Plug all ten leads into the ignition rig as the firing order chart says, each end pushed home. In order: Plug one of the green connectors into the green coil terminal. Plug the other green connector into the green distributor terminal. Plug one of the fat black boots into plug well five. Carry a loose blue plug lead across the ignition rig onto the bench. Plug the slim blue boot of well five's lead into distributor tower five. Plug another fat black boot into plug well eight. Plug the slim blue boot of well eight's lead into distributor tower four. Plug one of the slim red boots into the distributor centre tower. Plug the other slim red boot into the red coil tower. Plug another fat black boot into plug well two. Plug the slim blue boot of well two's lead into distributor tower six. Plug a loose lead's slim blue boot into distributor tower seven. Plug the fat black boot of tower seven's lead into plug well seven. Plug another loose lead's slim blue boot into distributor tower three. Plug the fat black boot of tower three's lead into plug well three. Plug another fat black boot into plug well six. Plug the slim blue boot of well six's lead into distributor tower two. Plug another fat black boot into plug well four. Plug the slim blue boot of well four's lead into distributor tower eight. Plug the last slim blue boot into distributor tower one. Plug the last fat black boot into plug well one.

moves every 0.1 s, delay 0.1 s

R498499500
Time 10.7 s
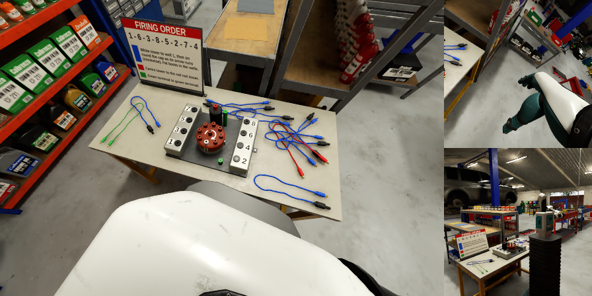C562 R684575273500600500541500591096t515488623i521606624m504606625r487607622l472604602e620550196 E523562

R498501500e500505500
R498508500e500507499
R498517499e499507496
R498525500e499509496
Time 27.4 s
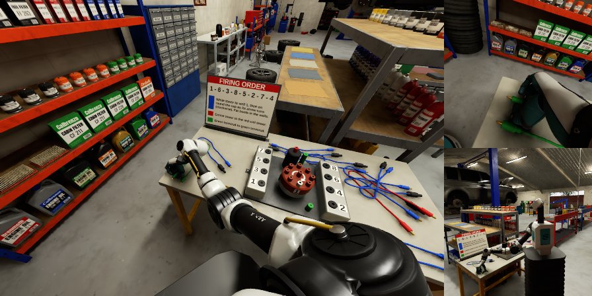C543 R443663371482592466412500547013t517527606i517567607m506543574r490541566l479539560e505611305 E470542

Rt500505500i500495500
hold
hold
Ri501495500
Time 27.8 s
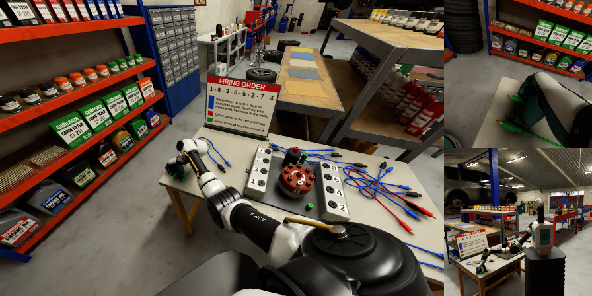C543 R443663371482592466412500547007t518531606i518562607m506543574r490541566l479539560e505611305 E470542

hold
Rt500502501i501496501
Rt500503501i500496501
Ri500495500
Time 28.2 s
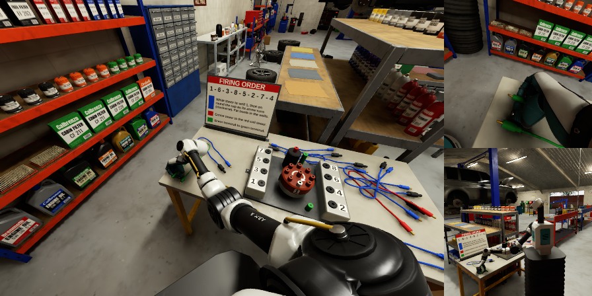C543 R443663371481592466412500547003t518533606i519558608m506543574r490541566l479539560e505611305 E470542

Rt500507496i501492495m500500499r500500499l500500499
Rt501516490i503485489m500500497r500500497l500500497
Rt503523485i505480484l501500497
Rt503521487m500500497r500500497
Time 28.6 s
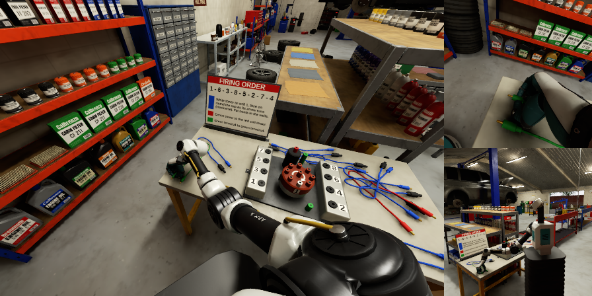C543 R443663371482592466412500547000t518535605i519556607m506544572r490540563l479539557e505611305 E470542

Rt503523486i504479485m500500497r500500497l501501498
Rm500500497l501500498
Rt503522486m500500497r500500497l500500498
Rm500500497r500500497l500500498
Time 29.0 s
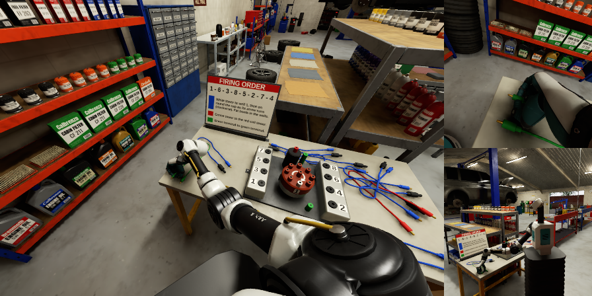C543 R443663371481592466412500547000t518536605i519557607m506544568r490540560l479540555e505611305 E470542

hold
Rm500500497r500501497l500501498
R500501498
hold
Rm500501498r499501499l500501499
R500501498500499500500
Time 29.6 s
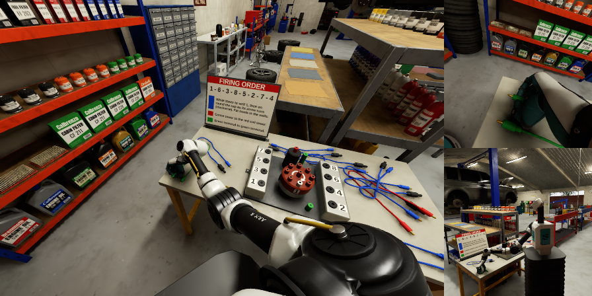C543 R443663371481592466412500547000t518536605i519557607m506544564r490541557l478541552e505611305 E470542

hold
R500501498500500500500r500502499l500500499
hold
hold
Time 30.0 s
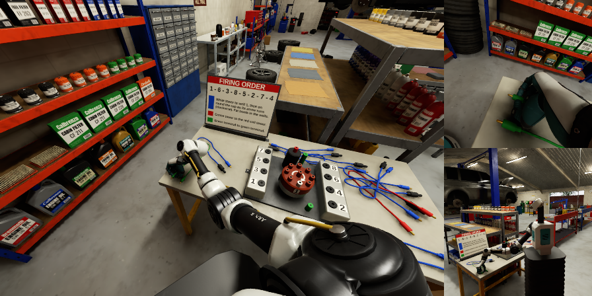C543 R443663371481592466412499547000t518536605i519557607m506545563r490543556l478542551e505611305 E470542

R500488499
R500474499501499500500
R501456500504497501500t502520487i504479485
R505446498507494501500t502516491i503483489m500501499
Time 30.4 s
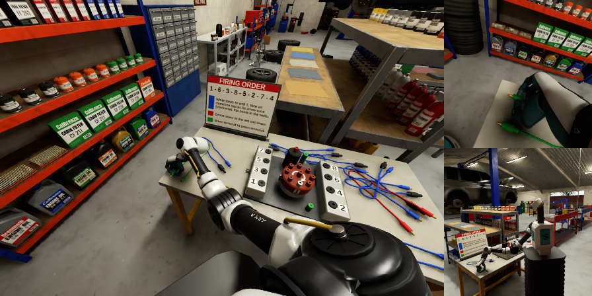C543 R443655371481593468411498545000t518536605i519557607m506545563r490544556l478542551e506612304 E470542

R510442497511492502500t503519489i504481487
R514446495514490502500t503521486i504479485
R516452494516489503500t503522485i505478484
R517454494516488503500m500500501
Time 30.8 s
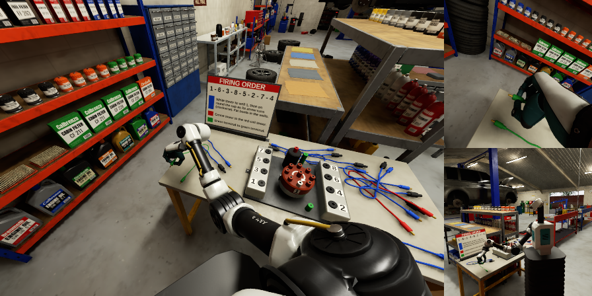C543 R448633370481597484406488533000t518536605i519556607m506546562r490544556l478542551e508614302 E470542

R517456494516488503500
R517456493516488503500
R518454492516488503500
R518452491516488503500
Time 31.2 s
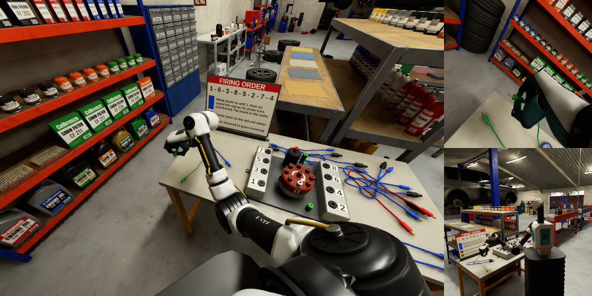C543 R455615368479598504403478513000t518536606i519556608m506546563r490544556l478542551e512615304 E470542

R518450491516488503500
R518449491516488503500
R519451492516489503500
R519451492516489503500
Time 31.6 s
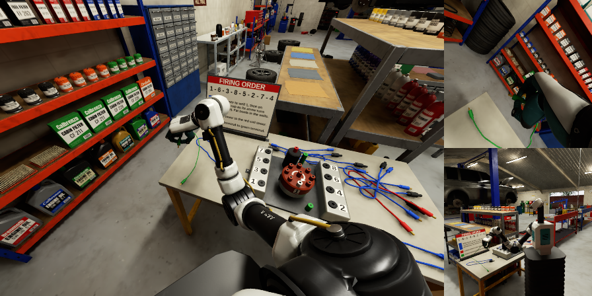C543 R463595366473594522404474491000t518536606i519556608m506546563r490544556l478542551e519613310 E470542

R519452492517489502500
R518452492517489503500
R517453493517490503500
R518453493517490503500
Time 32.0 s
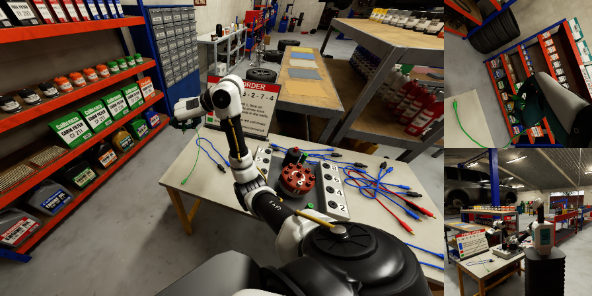C543 R470576364465585540407476471000t518536606i519556608m506546563r490544556l478542551e529606318 E470542

R517454493517489502500t503520487i505480485
R517455492516489502500i505479485
R516457492516489502500t503522486i505478484
R516458492517489502500t503522485
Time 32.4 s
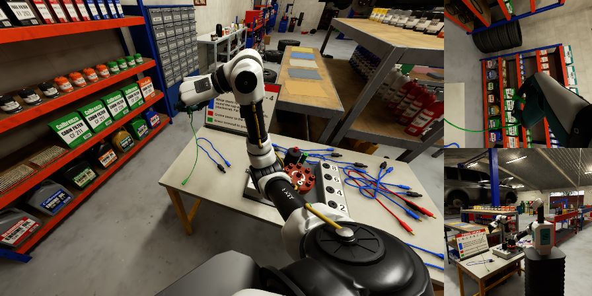C543 R477558362457573553414483452000t518536606i519556608m506546563r490544556l478542551e541596326 E470542

R515456492517489502500
R515454492517490502500
R515451492516491502500
R514449491515491502500
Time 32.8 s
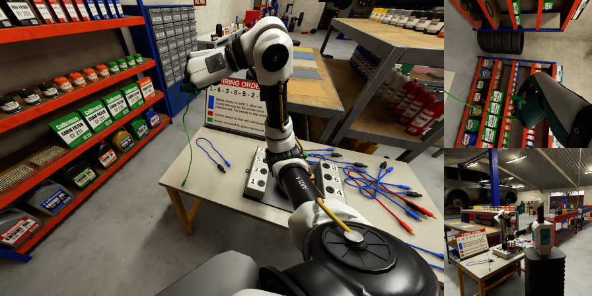C543 R483540359447558562422495438000t518536606i519556608m506546563r490544556l478542551e551583331 E470542

R509456493510494502500t502518489i504481487m500500499
R504468495505497501500t502514492i503485490r500500499l500501499
R500483497t501510494i502489493
R499493498t501509495i502489494
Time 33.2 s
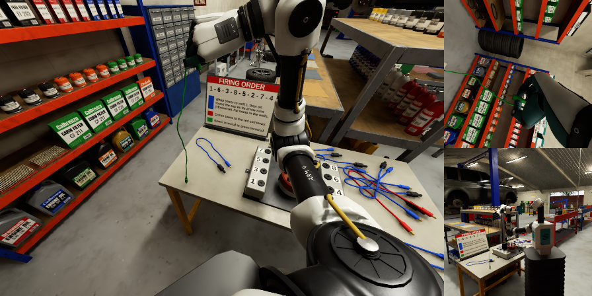C543 R486526357442551564426500433001t517535606i520556608m506546562r490543555l478542550e550573335 E470542

Rl501500500
Rt502510495r500500501
R500498498
hold
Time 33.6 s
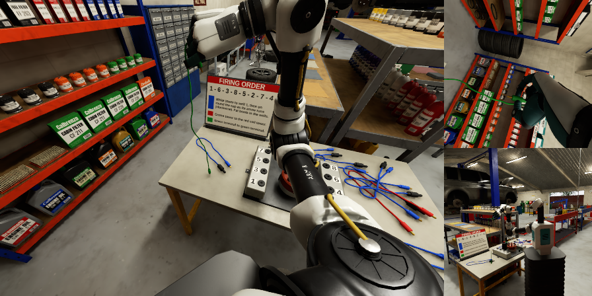C543 R486526357443551564426500433001t517535606i522556608m506546562r490543555l478542550e550573334 E470542

hold
hold
hold
hold
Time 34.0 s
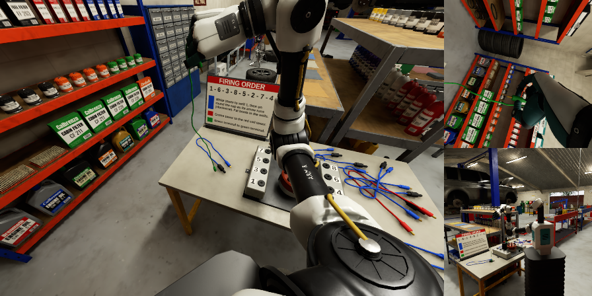C543 R486526357443551564426500433001t517535606i522556608m506546562r490543556l478542550e550573334 E470542

Rt503511494m500500501l500500501
hold
hold
hold
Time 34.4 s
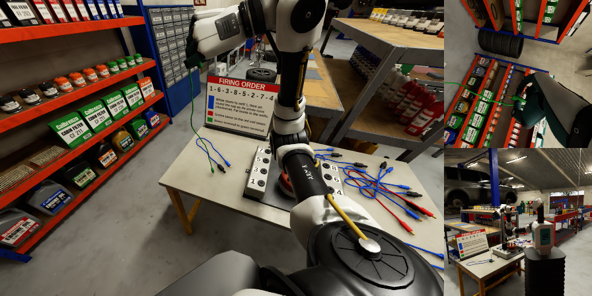C543 R486526357443551564426500433001t517535606i522556608m506546563r490543556l478542551e550573334 E470542

hold
hold
hold
hold
